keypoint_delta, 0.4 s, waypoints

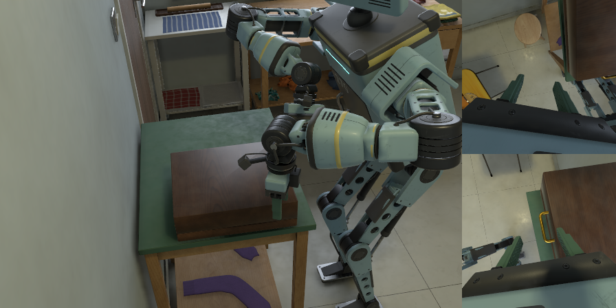R 166 836 1142, -10 88 -46, -98 -17 -13, 70. L 76 795 837, 0 100 0, 31 0 95, 60. Base. Camera 998, -3 60 80, 100 6 0

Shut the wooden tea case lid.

done
